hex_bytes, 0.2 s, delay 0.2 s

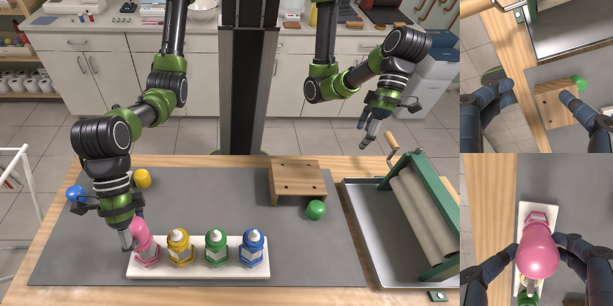R -203 549 250, 0 100 0, -22 0 98, 42, tips 0 -30 145, 12 28 146, -12 30 146. L 385 500 516, -1 100 0, -37 0 -93, 60, tips 0 40 146, 12 -38 146, -12 -38 147. Base. Camera 734, 1 75 66, 100 -2 0

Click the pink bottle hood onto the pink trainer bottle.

80A80280B800800800C948008008008008008008008008007FC81780480080080086C800800800800800800800800800800800800
